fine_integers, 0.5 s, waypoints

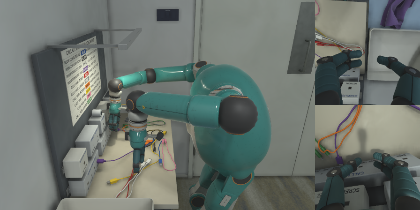R 528 -100 84, 6 1 -100, 16 99 2, 27, tips 0 -22 145, 12 21 146, -12 22 147. L 362 377 182, 4 0 -100, 1 100 0, 31, tips 0 29 130, 12 -19 131, -12 -20 131. Base. Camera 284 1058 682, 1 -93 -38, -100 -1 -1
52750,-10021,8386,2419,30687,239,2676,0,-2241,14531,1151,2113,14640,-1152,2176,14666,36237,37736,18178,115,31007,29,3108,0,2885,12993,1151,-1915,13073,-1151,-1951,13101,0,0,0

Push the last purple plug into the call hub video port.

53053,-20212,6444,3581,30723,35,2707,0,-2216,14528,1152,2107,14633,-1151,2163,14671,36220,37746,18206,115,31008,45,1957,0,2065,12968,1151,-1723,13065,-1152,-1717,13099,-2,1,0
